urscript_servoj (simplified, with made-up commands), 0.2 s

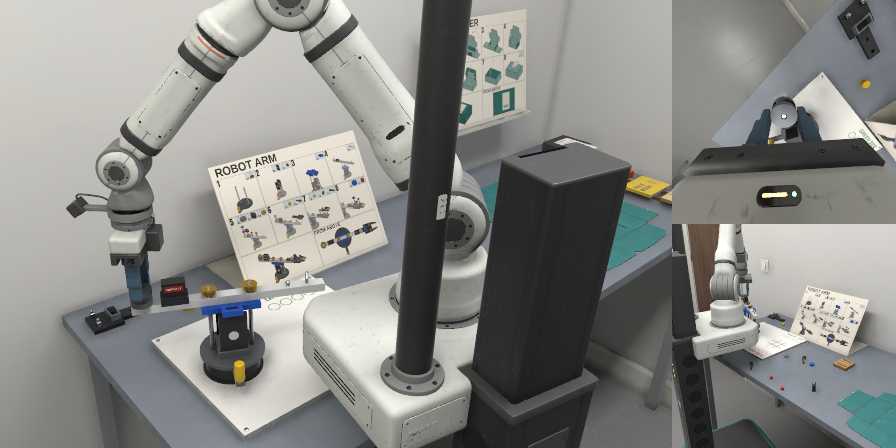R joints -57 31 110 -1 39 -3, 332 423 207, 1 0 -100, 88 -48 1, 37. Torso joints 582. Base. Camera -669 625 827, 77 -45 -45, -49 -87 2
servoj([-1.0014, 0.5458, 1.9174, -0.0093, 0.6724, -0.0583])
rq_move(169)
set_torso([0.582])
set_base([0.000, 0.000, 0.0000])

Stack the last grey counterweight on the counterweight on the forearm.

servoj([-1.0014, 0.5638, 1.9220, -0.0096, 0.6492, -0.0582])
rq_move(254)
set_base([0.000, 0.000, -0.0001])
